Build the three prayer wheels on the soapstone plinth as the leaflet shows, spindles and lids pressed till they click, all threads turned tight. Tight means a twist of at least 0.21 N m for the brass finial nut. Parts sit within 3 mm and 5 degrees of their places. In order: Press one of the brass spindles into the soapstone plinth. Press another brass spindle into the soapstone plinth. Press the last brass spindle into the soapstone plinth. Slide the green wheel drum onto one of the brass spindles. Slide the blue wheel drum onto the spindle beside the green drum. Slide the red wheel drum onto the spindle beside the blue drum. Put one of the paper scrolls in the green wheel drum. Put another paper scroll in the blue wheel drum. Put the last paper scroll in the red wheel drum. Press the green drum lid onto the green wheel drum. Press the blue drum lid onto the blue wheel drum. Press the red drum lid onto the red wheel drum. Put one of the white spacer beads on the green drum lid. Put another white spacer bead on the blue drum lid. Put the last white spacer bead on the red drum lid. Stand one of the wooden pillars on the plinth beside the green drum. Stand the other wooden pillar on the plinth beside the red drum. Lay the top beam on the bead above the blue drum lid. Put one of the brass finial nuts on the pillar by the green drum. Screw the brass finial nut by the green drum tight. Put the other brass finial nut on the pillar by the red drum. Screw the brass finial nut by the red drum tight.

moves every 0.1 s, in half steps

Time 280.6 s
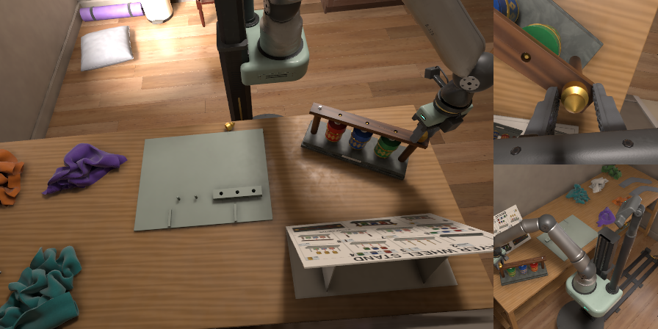C562 R608670358500600500591500542036e549567410

R500500498500416500500
R500500500500458498500e484506486
hold
R498500500500500500500
R500500500500502500478
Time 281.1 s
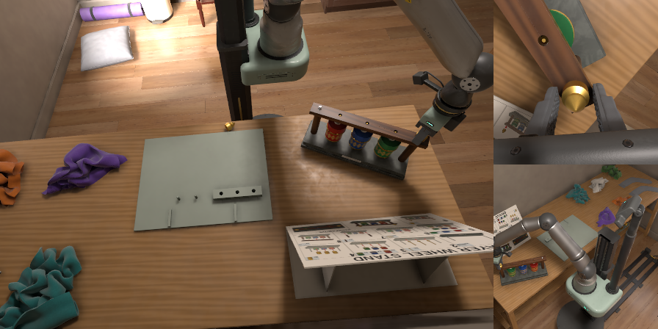C562 R608670358501600500575500566035e545568407

hold
R500500500500500500500
hold
R500500500500520500500
R500500500500562500500
R500500500500592500500
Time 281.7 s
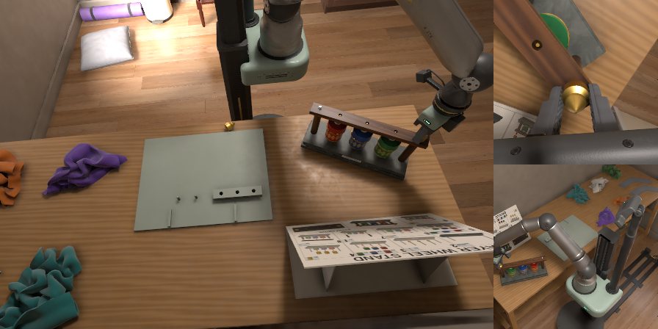C562 R608670358501600500587499548027e547568408

R500502500502602500500
R500502500502604500500
R500502500500604500500
R502502500500604500500
R502502500502604500500
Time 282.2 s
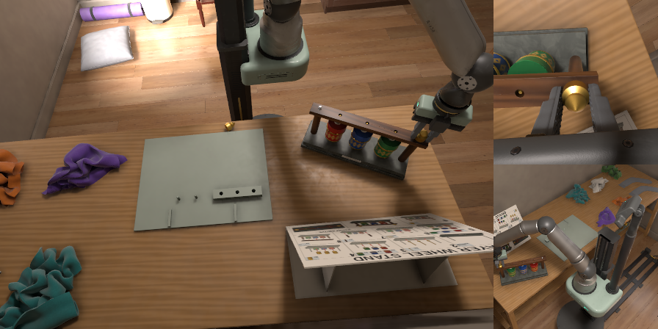C562 R608670358500600500589499454027e553566414

R502502500502604500500
R502502500500604500500
R502502500500604500500
R502502500500604500500
R502502500502604500500
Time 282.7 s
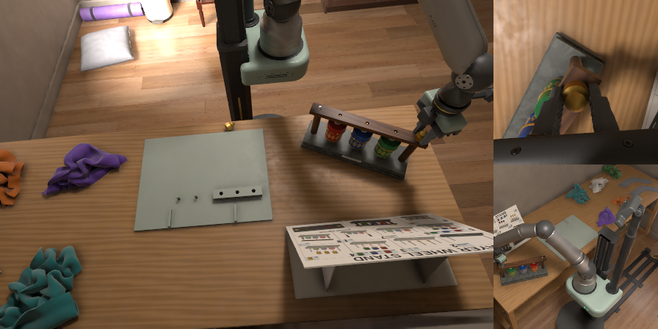C562 R608670358501600500510500401027e559566419

R502502500502604500500
R502502500502604500500
R502502500502606500500
R502502500502604500500
R502502500502604500500
